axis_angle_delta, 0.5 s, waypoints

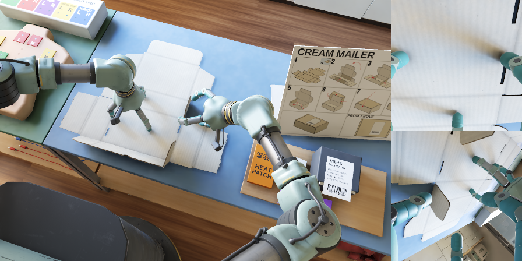R 556 -159 117, 15 69 -70, 14 69 71, 74, tips 0 -45 147, 39 22 146, -39 23 146. L 550 45 16, 1 0 -100, -46 89 0, 126, tips 0 70 146, 64 -38 146, -60 -33 147. Base. Camera 166 -278 921, 39 11 -92, 29 -96 1

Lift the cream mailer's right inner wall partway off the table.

right position: -5.2 -8.1 -6.4; rotation: -0.97 0.23 0.00 17.6; gripper: 7.4; thumb: 0.0 0.0 0.0; index: 0.0 0.0 0.0; middle: 0.0 0.0 0.0
left position: -0.4 0.2 -1.7; rotation: -0.30 0.95 -0.03 1.0; gripper: 13.1; thumb: 0.0 0.4 0.1; index: -0.2 0.2 0.2; middle: -0.4 -0.6 0.0
base: 0.0 0.0 0.0
